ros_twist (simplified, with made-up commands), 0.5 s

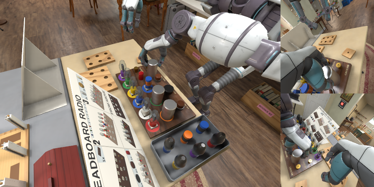R 724 -58 239, 0 0 -100, 76 65 0, 41, tips 22 27 153, 30 88 154, 6 89 154. L 664 85 104, -1 0 -100, -84 54 1, 47, tips 22 -24 154, 30 -91 155, 6 -91 155. Camera 921 612 562, -21 -59 -78, -95 33 1

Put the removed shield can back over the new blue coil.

right_twist: {linear: {x: 0.000, y: 0.000, z: 0.000}, angular: {x: 0.00, y: 0.00, z: 0.00}}
right_gripper: {position: 0.041}
right_thumb: {thumb_x: 0.000, thumb_y: 0.000, thumb_z: 0.000}
right_index: {index_x: 0.000, index_y: 0.000, index_z: 0.000}
right_middle: {middle_x: 0.000, middle_y: 0.000, middle_z: 0.000}
left_twist: {linear: {x: 0.009, y: 0.013, z: 0.129}, angular: {x: 0.00, y: 0.00, z: 0.00}}
left_gripper: {position: 0.030}
left_thumb: {thumb_x: 0.001, thumb_y: -0.027, thumb_z: -0.009}
left_index: {index_x: 0.000, index_y: 0.023, index_z: -0.006}
left_middle: {middle_x: 0.000, middle_y: 0.013, middle_z: -0.004}
